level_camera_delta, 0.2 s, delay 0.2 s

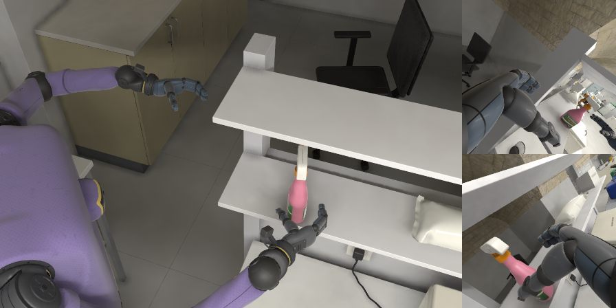R 151 1003 741, 0 17 98, 100 -1 0, 83, tips 17 -11 104, 26 92 107, 7 92 107. L -139 951 1104, 60 22 -77, -78 -7 -63, 83, tips 17 11 104, 26 -92 107, 7 -92 107. Camera 1143, -1 73 68, 100 2 0

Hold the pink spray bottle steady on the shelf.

R507504514501501501500 L500500500500500500500
